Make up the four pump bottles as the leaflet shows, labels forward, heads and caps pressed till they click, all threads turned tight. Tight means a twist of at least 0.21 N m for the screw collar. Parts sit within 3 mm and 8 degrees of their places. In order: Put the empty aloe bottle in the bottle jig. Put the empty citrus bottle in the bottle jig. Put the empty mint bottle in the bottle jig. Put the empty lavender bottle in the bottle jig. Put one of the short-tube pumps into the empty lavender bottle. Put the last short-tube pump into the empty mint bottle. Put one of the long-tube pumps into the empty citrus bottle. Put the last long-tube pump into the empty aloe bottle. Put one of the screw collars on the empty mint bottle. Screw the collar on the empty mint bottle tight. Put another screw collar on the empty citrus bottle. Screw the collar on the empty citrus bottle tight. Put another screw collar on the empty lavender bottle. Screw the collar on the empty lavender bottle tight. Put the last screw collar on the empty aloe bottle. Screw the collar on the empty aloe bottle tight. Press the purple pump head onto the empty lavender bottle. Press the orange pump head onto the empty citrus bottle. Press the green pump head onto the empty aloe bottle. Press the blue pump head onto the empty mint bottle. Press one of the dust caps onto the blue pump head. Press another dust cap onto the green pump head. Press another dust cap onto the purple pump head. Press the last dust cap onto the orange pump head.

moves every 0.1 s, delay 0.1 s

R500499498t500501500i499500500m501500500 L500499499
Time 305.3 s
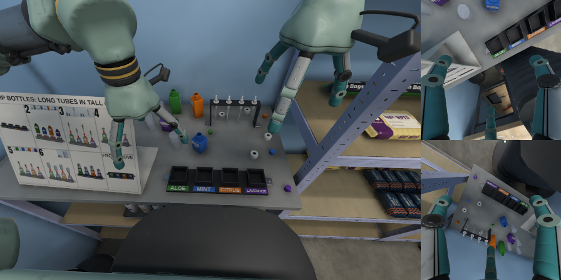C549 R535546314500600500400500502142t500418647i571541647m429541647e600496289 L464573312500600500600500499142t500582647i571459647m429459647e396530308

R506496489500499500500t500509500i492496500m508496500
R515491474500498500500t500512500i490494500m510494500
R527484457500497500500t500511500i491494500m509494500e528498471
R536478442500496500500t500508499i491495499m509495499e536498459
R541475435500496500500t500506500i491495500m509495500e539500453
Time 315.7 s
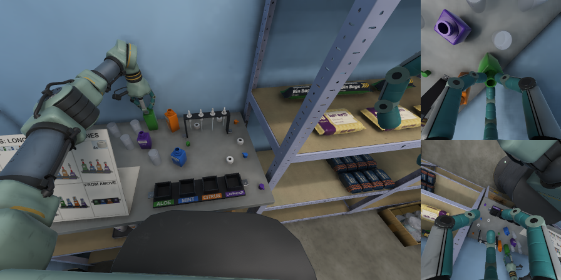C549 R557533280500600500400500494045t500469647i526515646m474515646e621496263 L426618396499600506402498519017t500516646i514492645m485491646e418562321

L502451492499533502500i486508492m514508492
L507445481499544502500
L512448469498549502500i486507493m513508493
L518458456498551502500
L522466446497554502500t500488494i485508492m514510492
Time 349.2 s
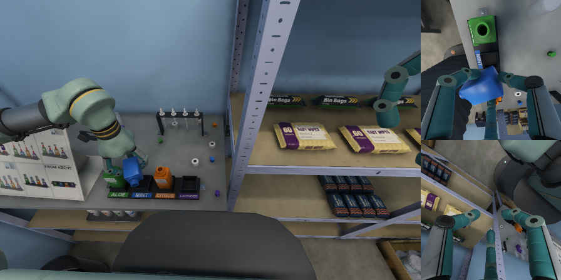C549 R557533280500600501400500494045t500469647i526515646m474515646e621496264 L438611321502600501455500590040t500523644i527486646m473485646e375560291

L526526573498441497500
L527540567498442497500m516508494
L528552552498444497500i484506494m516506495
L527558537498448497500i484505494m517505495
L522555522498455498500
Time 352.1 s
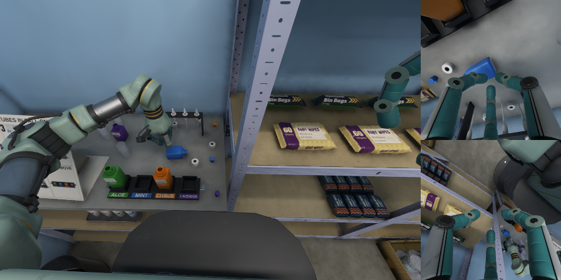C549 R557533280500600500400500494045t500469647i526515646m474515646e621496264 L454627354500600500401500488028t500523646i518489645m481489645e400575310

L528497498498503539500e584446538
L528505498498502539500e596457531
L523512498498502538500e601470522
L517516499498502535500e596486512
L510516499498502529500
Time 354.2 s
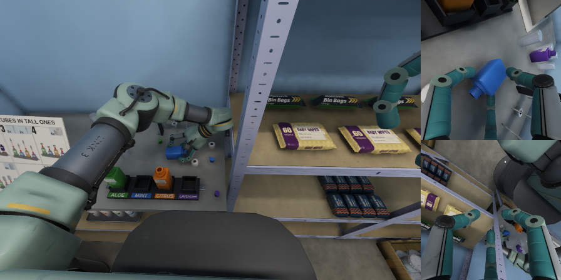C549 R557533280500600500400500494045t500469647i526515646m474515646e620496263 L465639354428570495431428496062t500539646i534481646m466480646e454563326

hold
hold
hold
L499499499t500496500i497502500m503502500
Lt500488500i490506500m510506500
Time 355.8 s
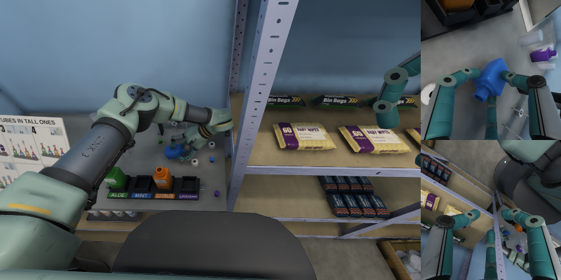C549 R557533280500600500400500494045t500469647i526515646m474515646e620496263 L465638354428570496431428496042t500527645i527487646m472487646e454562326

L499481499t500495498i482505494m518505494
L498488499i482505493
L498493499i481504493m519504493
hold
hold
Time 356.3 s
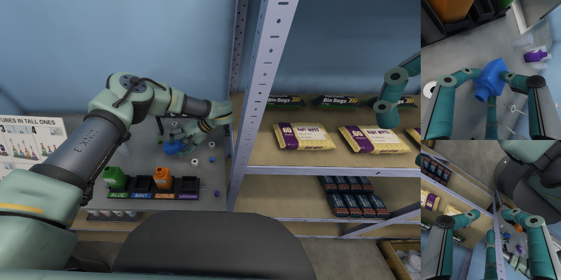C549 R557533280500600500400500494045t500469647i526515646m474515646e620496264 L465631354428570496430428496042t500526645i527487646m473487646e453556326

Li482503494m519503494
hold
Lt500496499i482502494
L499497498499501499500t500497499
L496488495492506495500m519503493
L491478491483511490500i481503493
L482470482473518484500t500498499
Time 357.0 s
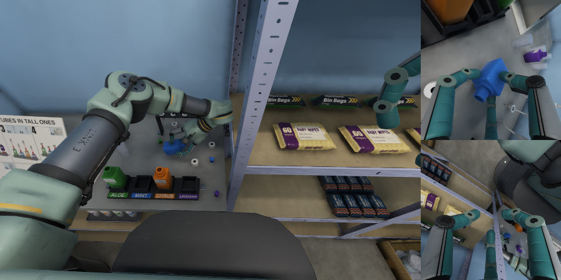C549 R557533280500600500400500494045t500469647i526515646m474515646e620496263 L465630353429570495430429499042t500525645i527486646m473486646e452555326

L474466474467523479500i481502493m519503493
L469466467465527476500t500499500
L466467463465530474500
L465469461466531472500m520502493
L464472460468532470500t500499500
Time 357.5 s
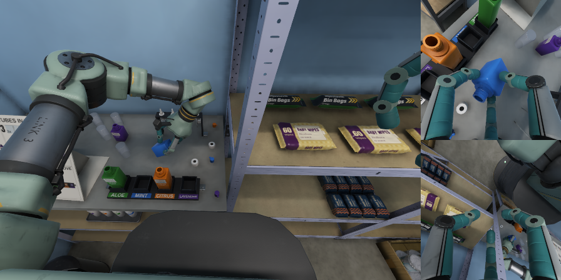C549 R557533280500600500400500494045t500469647i526515646m474515646e620496263 L457619344447583483421458545042t500526645i527485646m473485646e430544324

L463476460470532469500
L462481459472533468500i480502494
L462490458474533466500
L463502460477534465500t500500499
L471518469480532465500i480502493
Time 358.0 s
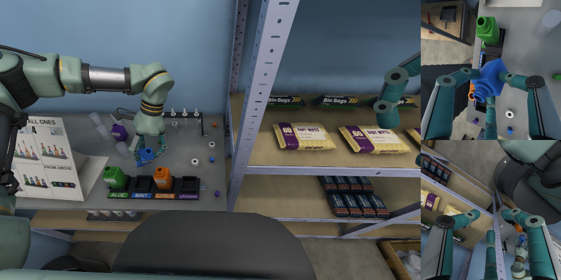C549 R557533280500600500400500494045t500469647i526515646m474515646e621497264 L444611328473590466444514582042t500525645i527485646m473485646e401539313

L481531480483530466500
L490535490486525471500t500494498i484509494m515509494
L496531496490520476500
L499521499494513485500i484508494m516508494
L500512499i484505494m517505494
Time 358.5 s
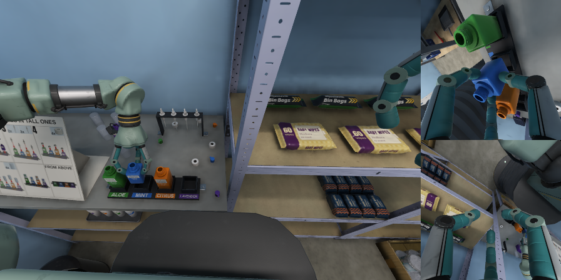C549 R557533280500600500400500494045t500469647i526515646m474515646e621497264 L437621320496588452491547588041t500525644i527487646m472487646e388548305

hold
hold
hold
Lm517504494
hold
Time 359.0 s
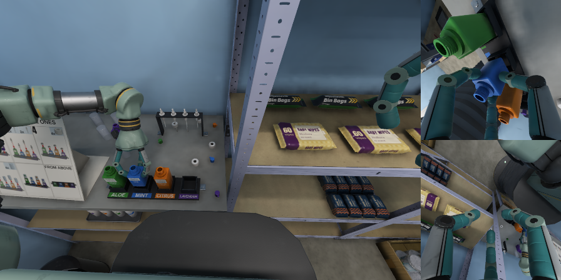C549 R557533280500600500400500494045t500469647i526515646m474515646e621496264 L437624320499587450500550587041t500525644i527487646m473487646e387551305

Li483504494
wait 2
L501500498502500499500
L501502498504500499500
L501506498i483504494
L500510498m517504494
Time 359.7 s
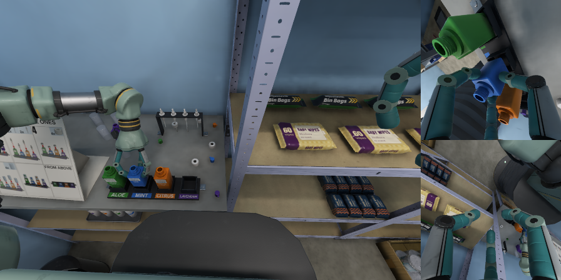C549 R557533280500600500400500494045t500469647i526515646m474515646e621497264 L437625320500587452500548587041t500525644i527487646m473487646e387551304

L500514499
L500517499
L500517499
L500514499
L500511499i482504494
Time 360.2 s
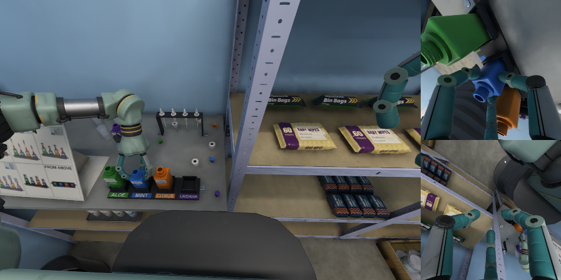C549 R557533280500600500400500494045t500469647i526515646m474515646e621497264 L437630320500588453500547588041t500525644i527487646m473487646e387554304

L500508499m518504494
hold
L500502499
Lt500496498i482504494
hold
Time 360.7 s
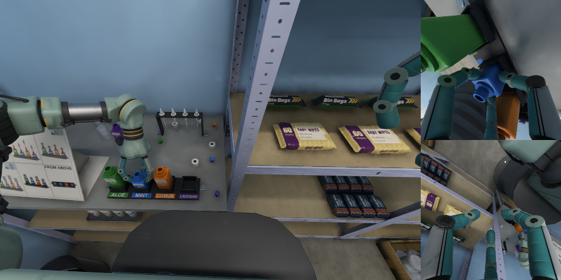C549 R557533280500600500400500494045t500469647i526515646m474515646e621497264 L437634320500588453500547588041t500524644i527486646m473486646e387556305

Lm518503494
Lt500496499
Lt500497499i487504496m513504496
L500499499t500499500i495501499m505501499
L500498499t500501500i501500500m499500500
Lt500502500i502499500m498499500
L500497498t500504500i502499500m498499500
L500494498t500505500i503498500m497498500
L500490498t500508501i504496500m496496500
L500479499t500508502
L500468499t500507502
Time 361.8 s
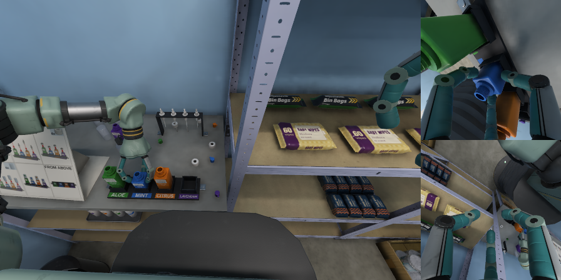C549 R557533280500600500400500494045t500469647i526515646m474515646e621496264 L437633320500588453500547588052t500530644i531484646m468484646e387555304

L500457499
L498451501t500497501i496501500m504501500
L489453514504500500500t500489500i490505500m510505500
L478458530508500500500
L466469547512500500500t500497499i496502499m504502499
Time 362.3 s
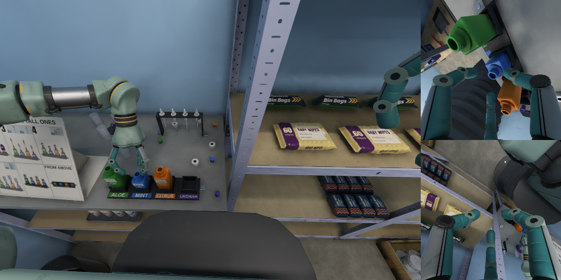C549 R557533280500600500400500494045t500469647i526515646m474515646e621496264 L437618321500589454500546589052t500533647i530483646m470483646e385547303

L458479557513500500500t500488496i484509494m516509494
L453488563514500500500t500499500i498501500m502501500
L451493565514501500500t500489497i487507495m513508495
L450496566515501500500t500504502i505497503m495498503
L451499566515501500500t500504502
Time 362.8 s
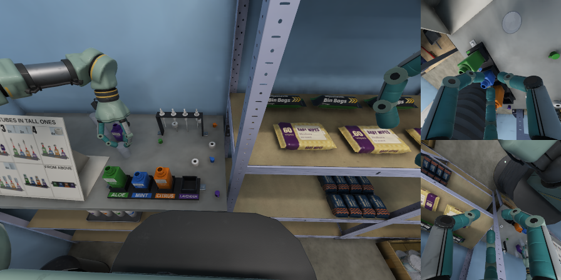C549 R557533280500600500400500494045t500469647i526515646m474515646e621497264 L421610342501595469500531595027t500522645i518489644m482489644e385540301

L451502567515500500500
L452507566515500500500
L455513562515500500500
L460520554514501501500m500499500
L471527537512501501500
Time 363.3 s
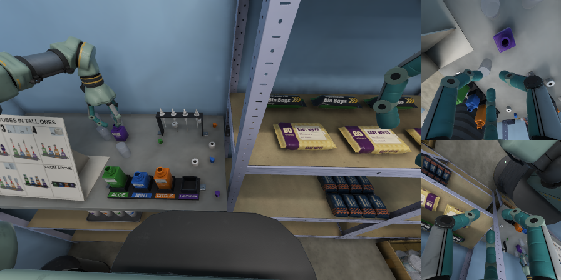C549 R557533280500600500400500494045t500469647i526515646m474515646e621496264 L402612368501599487500513599035t500526647i522487646m478488646e390543306

L484530520510501501500
L494524508
hold
hold
hold
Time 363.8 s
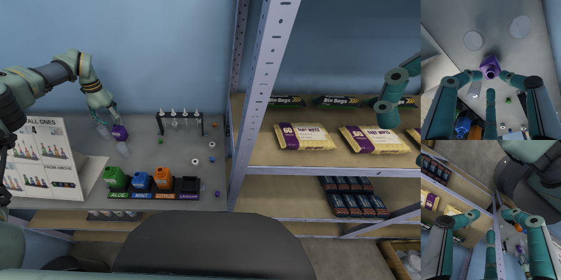C549 R557533280500600500400500494045t500469647i526515646m474515646e621496263 L394621378500600499501501600036t500526647i522487646m478487646e393550308

hold
hold
hold
hold
hold
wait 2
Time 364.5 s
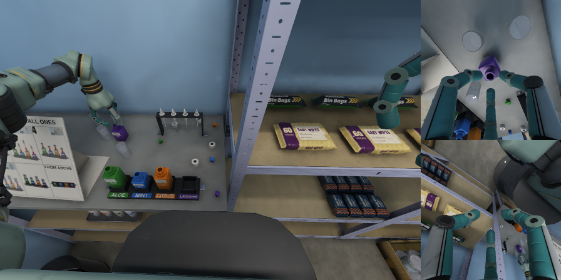C549 R557533280500600500400500494045t500469647i526515646m474515646e621496263 L394622378500600500501500600036t500526647i522487646m478487646e392551309

L501499498
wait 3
L500505497
L500511496t500495498i495503498m505503498
L500514496t500498500i498501500m501501500
L500513497501500500500t500494498i493504497m507504497
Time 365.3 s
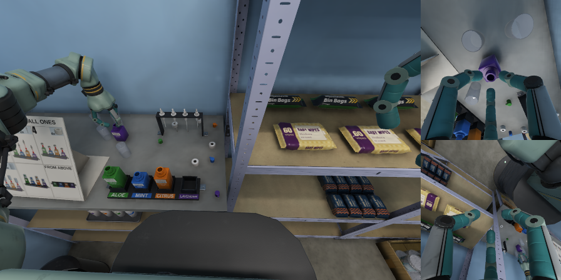C549 R557533280500600500400500494045t500469647i526515646m474515646e621496263 L394624378500600500501500600031t500524646i521488646m480488646e392551308

L500509498t500499501i500500501m500500501
L501506498t500497501i498501501m502501501
L501502499t500498501i499501502
L501499499t500496501i497502501m503502501
L500493499t500496500i496502500m504502500
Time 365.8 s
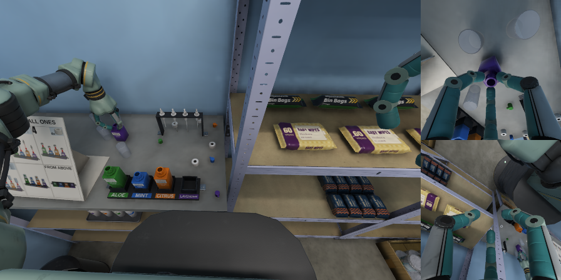C549 R557533280500600500400500494045t500469647i526515646m474515646e621496263 L394628378500600500501500600024t500520647i518490647m482490646e392554308

L503485497t500491496i489506495m511506495
L517471491500499500500t500484492i481511489m519511489
L533459484500498500500t500487494i484509491m515509491
L551452478t500490495i486508492m513508493
L562450473500498500500i487508493
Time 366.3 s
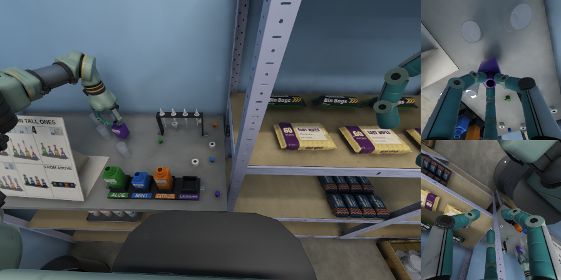C549 R557533280500600500400500494045t500469647i526515646m474515646e621496263 L400619375500600500500500600016t500515646i514492646m486491646e390550306

L567452470500498500500m512508493
L569455467500498500500i486508492
L569458463499498500500i486507493
L569460459499497500500
L568463454
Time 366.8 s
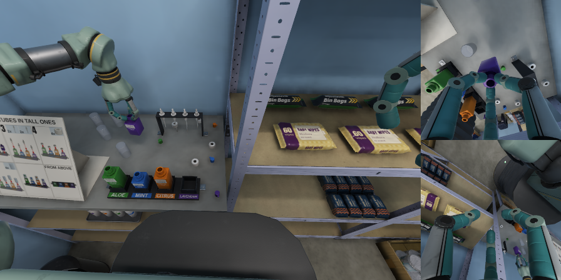C549 R557533280500600500400500494045t500469647i526515646m474515646e621496264 L426602365500600501497499600016t500516646i515492646m486491646e388538304

L566466450499497500500
L565469446
L563473443500498500500
L562478440500498499500
L561484438500498499500
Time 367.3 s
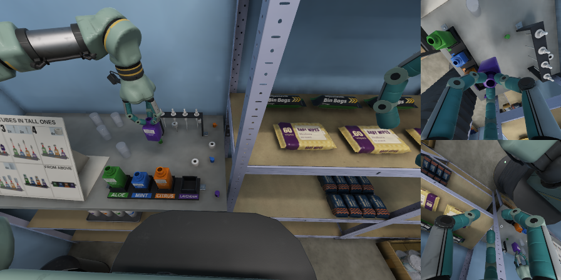C549 R557533280500600500400500494045t500469647i526515646m474515646e621496264 L452590346500600501494499600016t500516646i514492646m486491646e393531306

L559493436499498499500
L557504436499498500500
L551523443499497500500
L543541452
L529557468499498499500
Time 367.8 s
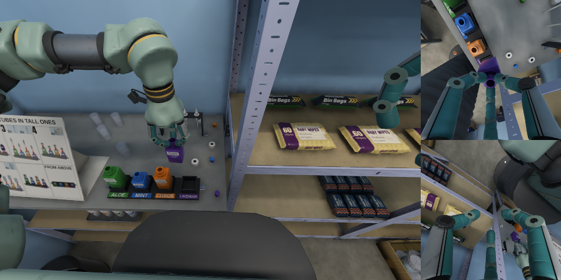C549 R557533280500600500400500494045t500469647i526515646m474515646e621497264 L474591323499600501491499600016t500516646i514492646m486491646e404530313

L516565482499498499500
L505561492
L500550496500498499500
L499532497
hold
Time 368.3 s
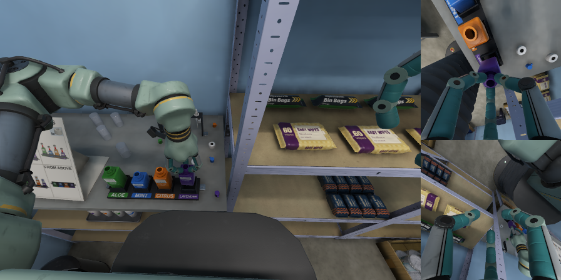C549 R557533280500600500400500494045t500469647i526515646m474515646e621496264 L480613317500600500488500599016t500516646i514492646m486491646e411545319

hold
hold
hold
hold
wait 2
L499499500
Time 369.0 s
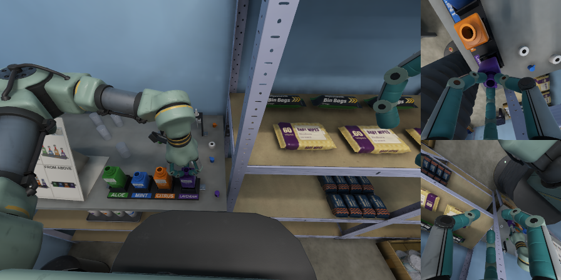C549 R557533280500600500400500494045t500469647i526515646m474515646e621497264 L480616317500600500488500599016t500516646i514492646m486491646e410548319

L498499500
hold
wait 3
L500501500500498500500t500491496i486507492
L500503501499496501500
L500507500
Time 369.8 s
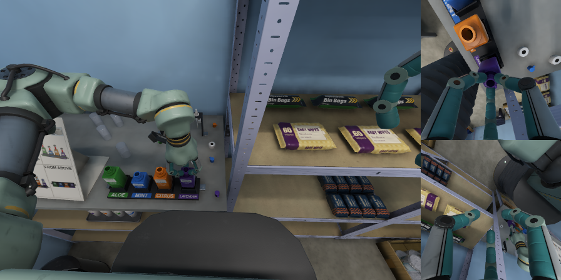C549 R557533280500600500400500494045t500469647i526515646m474515646e621497264 L480616318500600500488500599016t500516646i514492646m486491646e410549319

L499511500
L499517499
L499521499
L499520499
L499516499
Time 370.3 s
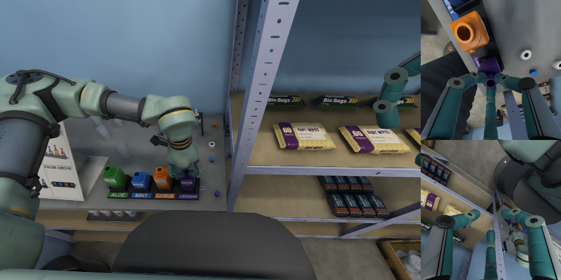C549 R557533280500600500400500494045t500469647i526515646m474515646e621497264 L480621318499600499484501599016t500516646i514492646m486492646e411552319

L499510499
hold
L500501499i487507493m511508494
hold
hold
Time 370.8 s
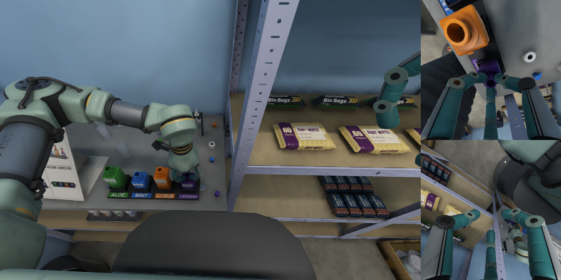C549 R557533280500600500400500494045t500469647i526515646m474515646e621496264 L480626318499600499484501599016t500516646i514492646m486492646e411555319

L499499499t500493497i490505495m509506496
L499498499t500498499i497502499m503502499
L499497499t500501500i501500500m499500500
Lt500502500i502499500m498499500
L500496499t500503500i502498500m497498500
L500493499t500504500i503498500m497498500
L500488499t500511500i509495500m491495500
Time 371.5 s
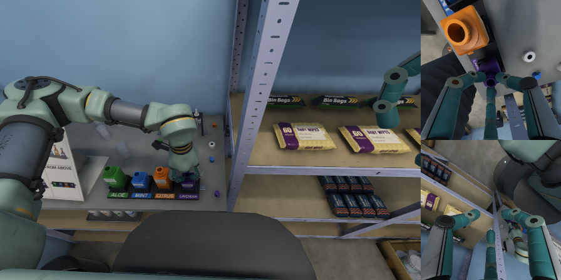C549 R557533280500600500400500494045t500469647i526515646m474515646e621497264 L480625318499600499484501599023t500519646i517490646m483490646e411555319

L500482502t500501500i500500501m501500500
L500470517t500498500i498501500m502501500
L502459536i496502500
L503454555
L505454567
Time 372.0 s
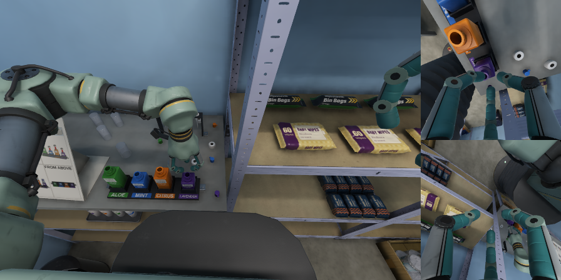C549 R557533280500600500400500494045t500469647i526515646m474515646e621497264 L480616324499600499484501599025t500521646i518489647m482490646e411549319

L505457575
L505459578501499499500
L505463580
L505466580
L505472577
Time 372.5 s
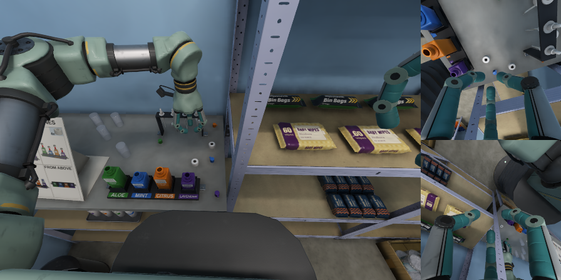C549 R557533280500600500400500494045t500469647i526515646m474515646e620496264 L482600354500600499484501599025t500521646i518489646m483490646e418538321

L504479573
L504491567
L503509559
L502526546
L500536528
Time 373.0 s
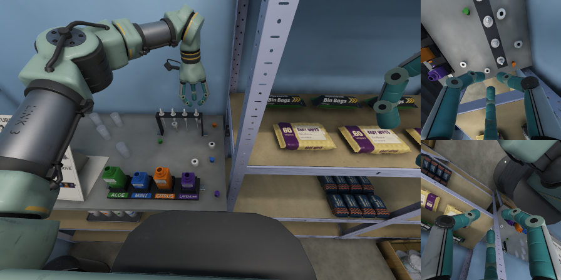C549 R557533280500600500400500494045t500469647i526515646m474515646e620496263 L483596381500600499484501599025t500521646i518489646m483490646e438535324

L499535513
L498524503
hold
hold
hold
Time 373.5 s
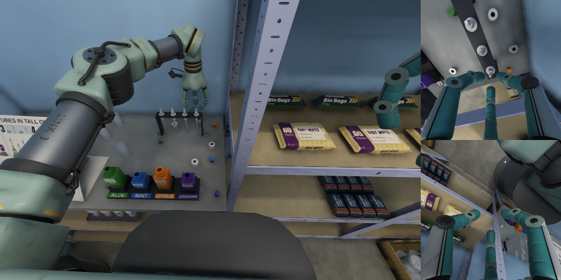C549 R557533280500600500400500494045t500469647i526515646m474515646e620496263 L483606386500600500484500599025t500521646i518489646m483490646e446543326

hold
hold
hold
hold
L498499497
hold
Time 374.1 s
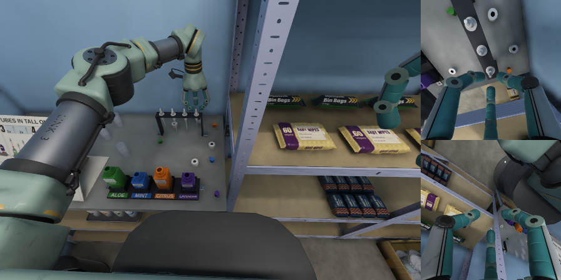C549 R557533280500600500400500494045t500469647i526515646m474515646e620496263 L483607386500600500484500599025t500521646i518489646m483490646e446543326

hold
hold
L498507498t500498500i498501500m501501500
L497516498t500496499i494504498m505503498
L497522498t500498500i499501500m501501500
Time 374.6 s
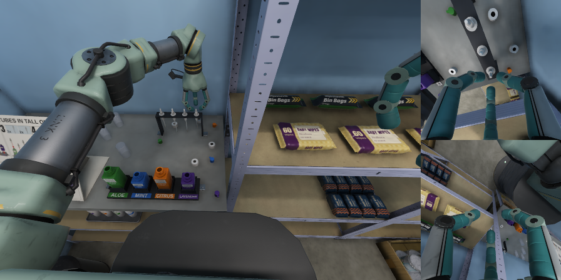C549 R557533280500600500400500494045t500469647i526515646m474515646e620496263 L483607386500600500484500599023t500520646i517490646m483490646e446544326

L497520498t500495498i493504497m506504497
L498515498t500499501i499501501m500500502
L498508498t500497501i498501501m502501501
Lt500498501i499501502m501500502
Lt500497500i499501500m502501500
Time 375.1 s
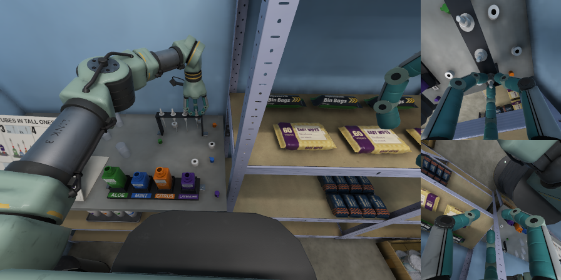C549 R557533280500600500400500494045t500469647i526515646m474515646e620496263 L483614386500600500484500599014t500515647i513493646m486492646e445548326

L499494498t500489494i485509491m515508491
L499486498t500498500i499501500m502501500
L499469498t500496499i494503498m505503498
L499454498t500490495i487507492m512507493
L499442498t500484491i480512486m520511487
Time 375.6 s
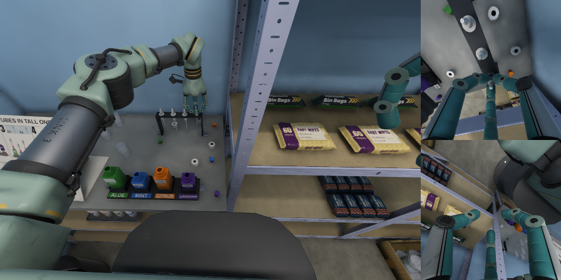C549 R557533280500600500400500494045t500469647i526515646m474515646e620496263 L483610386500600500484500599008t500512646i510494646m489494646e445546326

L498440495t500487493i484510489m516509489
L497447481t500489494i486509491m515508491
L496458466t500490495i487508492m513508492
L495473450
L494486439
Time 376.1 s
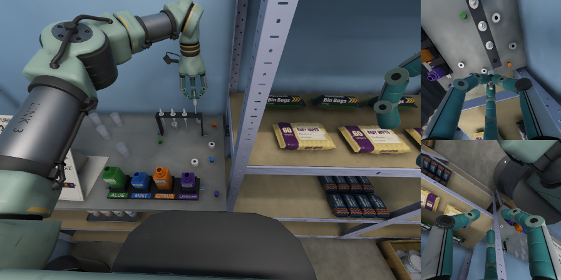C549 R557533280500600500400500494045t500469647i526515646m474515646e620496263 L482590381500600500484500599006t500511646i509495645m490494645e442533324

L494495430i487507492m512507492
L494500425t500491495m512507493
L494503423i488507493
L494505422
L494507421
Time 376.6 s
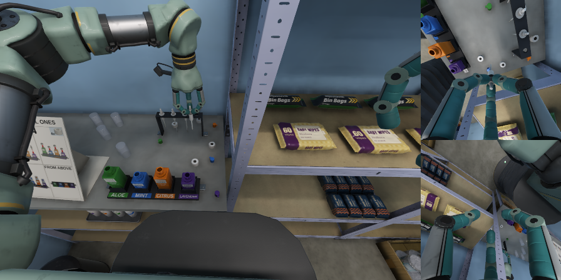C549 R557533280500600500400500494045t500469647i526515646m474515646e621496263 L481589355500600501484499599007t500512646i509495645m490494645e422528320

L494509421
L494512424t500490495i487508492m513507492
L494513428
L496516441
L497519457
